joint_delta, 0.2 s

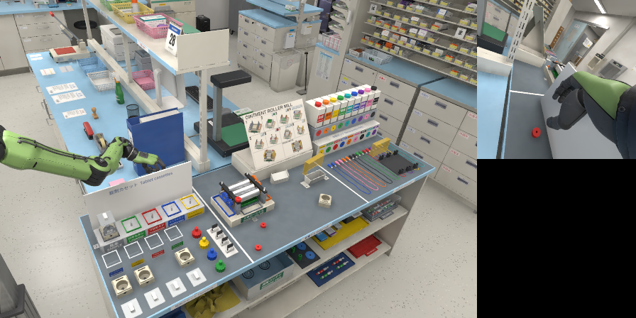R joints 4 51 66 -84 103, 326 -695 167, -6 -26 -96, -38 -89 26, 42, tips 15 18 125, 23 75 126, 6 75 125, -10 40 66. Torso joints 919. Base. Camera -1005 -462 1209, 72 -36 -58, -41 -91 5

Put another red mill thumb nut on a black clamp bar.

R591490356542442501t500500500i500500500m500500500r500500500 B500500500
